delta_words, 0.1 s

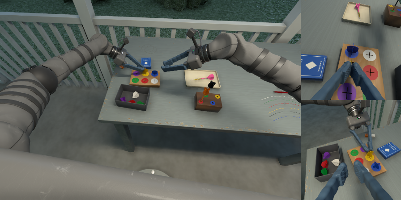R 71 424 477, -77 59 26, 30 -3 95, 14. L -51 552 601, 79 61 -3, -5 1 -100, 0. Camera 615, 0 83 56, 100 0 0

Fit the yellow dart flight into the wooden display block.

R right 0 L down 1 tipright 4
